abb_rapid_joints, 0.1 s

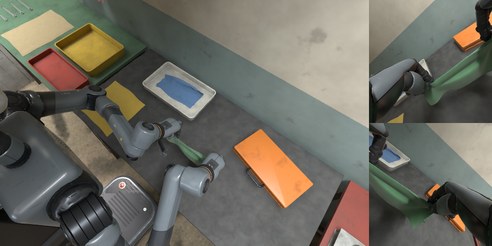R joints -15 39 9 142 32 -81 22, 447 -338 167, 9 0 -100, 100 1 9, 0, tips 14 54 121, 25 63 126, 6 70 122, -14 43 56. L joints 55 10 -71 110 13 -108 90, 450 -145 165, 9 0 -100, -100 -1 -9, 0, tips 9 -52 120, 24 -53 126, 6 -70 122, -14 -43 56. Torso joints 658. Base. Camera 194 -430 977, 36 32 -88, 67 -74 0
T_ROB_R: MoveAbsJ [-15.3,39.3,9.3,142.4,32.4,-80.9,21.8], vmax, fine, tool0;
T_ROB_R: g_MoveTo 0.0;
T_ROB_R: Set_thumb [14.3,54.3,120.7];
T_ROB_R: Set_index [24.9,62.9,125.7];
T_ROB_R: Set_middle [5.6,70.3,122.5];
T_ROB_R: Set_ring [-13.5,42.6,56.2];
T_ROB_L: MoveAbsJ [55.4,9.9,-71.2,109.7,13.5,-108.0,89.6], vmax, fine, tool0;
T_ROB_L: g_MoveTo 0.0;
T_ROB_L: Set_thumb [9.5,-52.3,119.9];
T_ROB_L: Set_index [24.0,-52.9,125.6];
T_ROB_L: Set_middle [5.6,-70.4,121.7];
T_ROB_L: Set_ring [-13.5,-42.7,56.3];
Set_torso [658.1];
Set_base [0.0,0.0,0.0];

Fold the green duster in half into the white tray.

T_ROB_R: MoveAbsJ [-12.2,30.8,9.9,142.1,28.9,-86.0,15.6], vmax, fine, tool0;
T_ROB_R: Set_thumb [21.1,76.5,108.5];
T_ROB_R: Set_index [23.0,42.4,118.3];
T_ROB_R: Set_middle [5.6,64.6,120.7];
T_ROB_R: Set_ring [-13.4,42.6,56.1];
T_ROB_L: MoveAbsJ [55.4,10.0,-71.2,109.7,13.5,-108.0,89.6], vmax, fine, tool0;
T_ROB_L: Set_thumb [20.6,-76.4,106.6];
T_ROB_L: Set_index [22.1,-30.2,115.0];
T_ROB_L: Set_middle [5.6,-69.7,121.4];
T_ROB_L: Set_ring [-13.4,-42.6,56.5];
